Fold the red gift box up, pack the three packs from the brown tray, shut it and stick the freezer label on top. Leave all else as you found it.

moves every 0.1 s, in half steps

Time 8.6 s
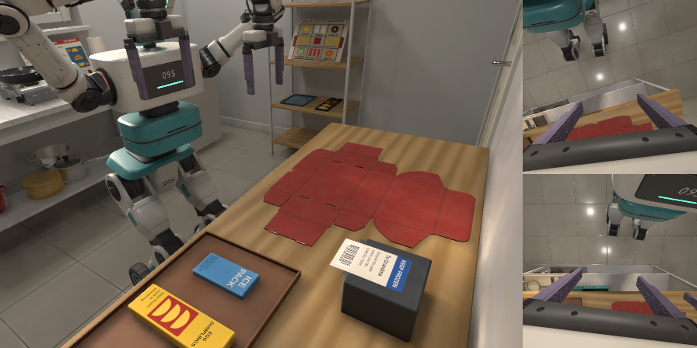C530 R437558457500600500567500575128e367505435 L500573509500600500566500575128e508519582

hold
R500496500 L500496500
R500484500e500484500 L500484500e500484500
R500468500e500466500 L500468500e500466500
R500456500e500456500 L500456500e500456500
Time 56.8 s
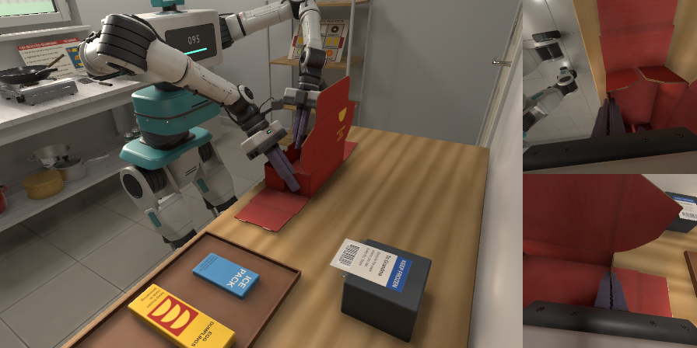C530 R518616425552579467447500415002e439522402 L521611476476591465584501446003e536516566

L500500500502498502527
hold
hold
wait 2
L500500500500500500500
L500496500
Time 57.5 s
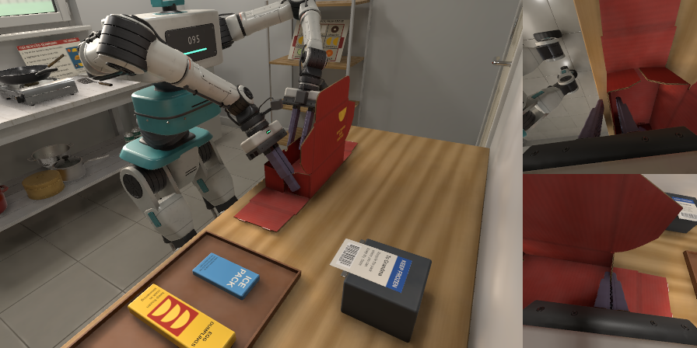C530 R518616425552579467446500416002e439522402 L521611476476591465584502446030e536516566

L506482508
L513462515500502500500
L524438528495510495500
L538428541489520487500
L550446548480540479500
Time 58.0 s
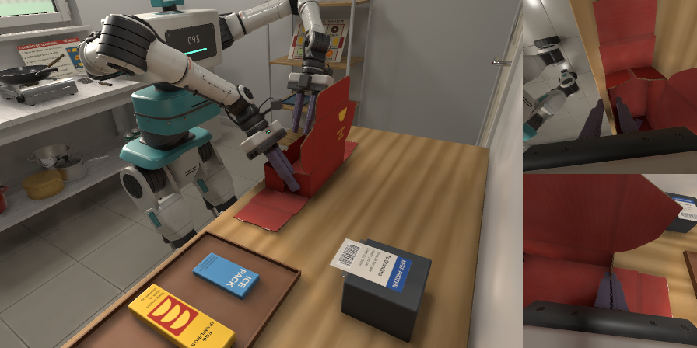C530 R518616425552579467446500416002e439522402 L526599482478590463580495440030e534512577

L556474550472558471500
L561488549469564466500
R498510502501500496500 L560488551467564464500
R498510500506500493500 L560492551467564464500
R498510500508502492500 L560498551469562464470
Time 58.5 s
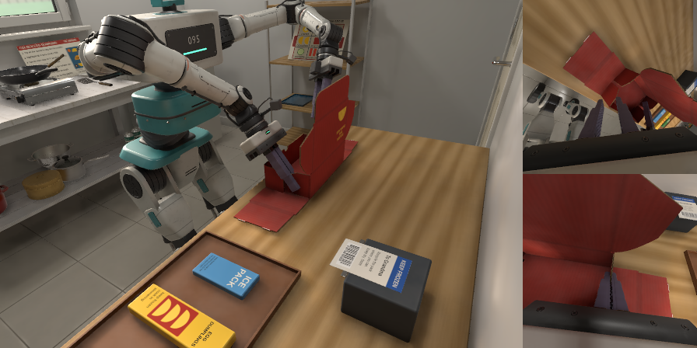C530 R518616425553579469447503415002e438522401 L542594496480584449529455415030e530524599

R498510500508502492500 L562512553472556463500
R498510502506500491500 L563526555472552463500
R498510502506500493500 L565538558474548463500
R498510502503502495500 L567544558474546463500
L564554554473544465500
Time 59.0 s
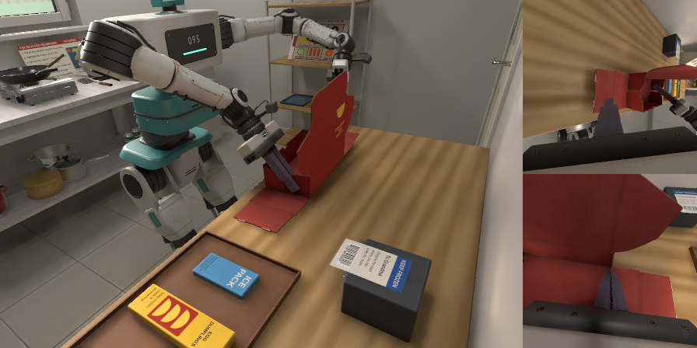C530 R517616425556578473447510416002e434523398 L559601511480576438470435430000e525535610

R500510502501500496500 L555562545475540468500
L527570516480528479500e510528484
Re504504501 L499572485488514491500
L480552463495506497500
L472520453
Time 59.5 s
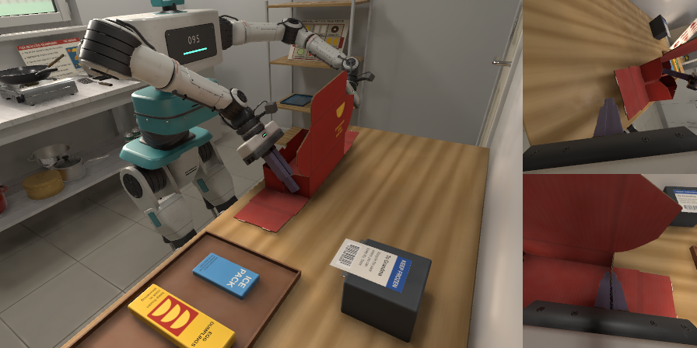C530 R517616425557578474447511416002e433523398 L564618513477568431447431450000e528542605

R500510502498502498500 L468474450
R500510502496502499500 L470438452503498497511
R499508504492500500500 L471426454505498495500
R501508504489500502500 L471432454507498497540
R501510504491500502500 L467448447507498497540
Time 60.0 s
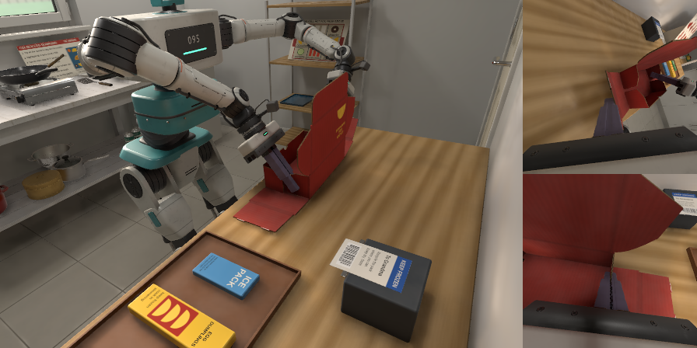C530 R517616425555578471446506416002e436522400 L556604501480571433446435447000e528536605

R501510504491500502500 L464462443505498497540
R501510504491500502500 L462480442502500500540
R501510504494500501500 L468496450500500500540
R500510502 L474506459498500502526
L479512466
